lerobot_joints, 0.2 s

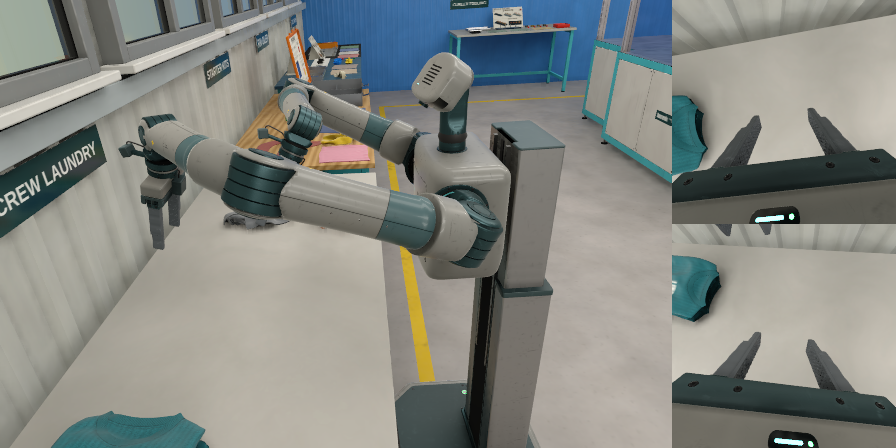R joints 112 29 -86 130 84 -85 106, 522 -35 1107, 48 18 -86, 1 -98 -20, 79. L joints 117 20 -105 74 111 -77 45, 737 69 1130, 22 -15 -96, -13 -98 13, 81. Torso joints 657. Base. Camera 309 1062 1632, 2 -89 -46, -100 1 -6
{"right_j1.pos": 112.4, "right_j2.pos": 28.7, "right_j3.pos": -85.6, "right_j4.pos": 129.8, "right_j5.pos": 83.8, "right_j6.pos": -84.7, "right_j7.pos": 105.6, "right_grip.pos": 61, "left_j1.pos": 117.0, "left_j2.pos": 19.6, "left_j3.pos": -104.6, "left_j4.pos": 74.0, "left_j5.pos": 110.8, "left_j6.pos": -77.5, "left_j7.pos": 45.4, "left_grip.pos": 63, "t1.pos": 657.3, "forward.pos": 0.0, "left.pos": 0.0, "turn_left.pos": 0.0}

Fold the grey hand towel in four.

{"right_j1.pos": 112.4, "right_j2.pos": 28.7, "right_j3.pos": -85.6, "right_j4.pos": 129.9, "right_j5.pos": 83.8, "right_j6.pos": -84.7, "right_j7.pos": 105.6, "right_grip.pos": 61, "left_j1.pos": 117.0, "left_j2.pos": 19.7, "left_j3.pos": -104.6, "left_j4.pos": 74.1, "left_j5.pos": 110.8, "left_j6.pos": -77.5, "left_j7.pos": 45.5, "left_grip.pos": 63, "t1.pos": 657.2, "forward.pos": -10.2, "left.pos": -65.6, "turn_left.pos": -0.3}
